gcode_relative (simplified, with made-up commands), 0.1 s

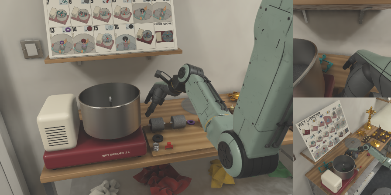R 524 -332 129, 48 29 -83, 53 -85 1, 62, tips 20 2 149, 19 113 151, 8 53 89, -14 48 79. Base. Camera 115 381 562, 45 -78 -43, -87 -49 -3

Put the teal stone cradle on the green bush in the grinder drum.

G91 G1 X8.0 Y-14.8 Z-7.4 A1.4 B-2.3 C-1.4 S48.0
M100 (thumb) -0.1 3.5 0.0
M100 (index) 0.0 -2.7 0.3
